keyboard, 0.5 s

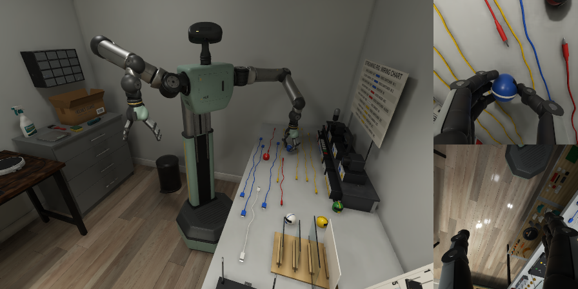R -345 397 845, 0 100 0, 99 0 13, 126, tips 0 -75 145, 23 74 147, 0 74 147, -23 74 147. L 497 699 1276, 0 100 2, -66 -1 75, 39, tips 0 27 145, 23 -21 146, 0 -30 147, -23 -21 145. Base. Camera 764, -1 46 89, 100 2 0

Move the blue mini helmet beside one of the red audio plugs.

L> d3 r32 w23 x15
